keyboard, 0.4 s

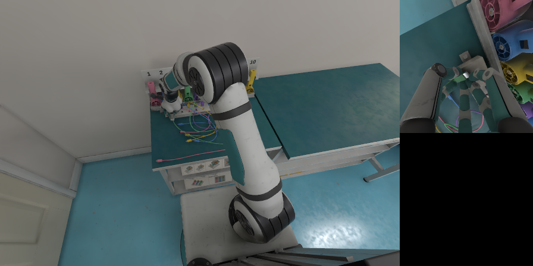R -149 708 620, -9 97 22, 94 0 35, 10, tips 0 -28 147, 17 -3 144, 5 0 148, -6 -1 148, -28 -9 146. Base. Head -10 56. Camera 756, 0 83 56, 100 0 0

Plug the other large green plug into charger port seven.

> f1 s1 z3 thumb 0 -14 5 index 8 0 4 middle 12 12 7 ring -13 11 7 little -11 1 4
